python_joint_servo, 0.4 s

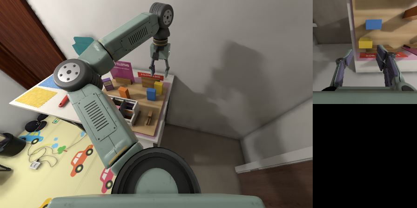R joints -46 105 73 93 73 106 145, 729 -20 162, -1 0 -100, 29 96 0, 63. Torso joints 578. Base. Camera 233 -1 501, 63 0 -78, 0 -100 0
arm.servo_j([-0.810, 1.839, 1.270, 1.622, 1.274, 1.851, 2.537])
arm.gripper.move(0.063)
torso.move(0.578)
base.move(0.000, 0.000, 0.000)

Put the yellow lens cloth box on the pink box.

arm.servo_j([-0.812, 1.838, 1.269, 1.624, 1.274, 1.850, 2.536])
base.move(-0.002, 0.002, 0.000)
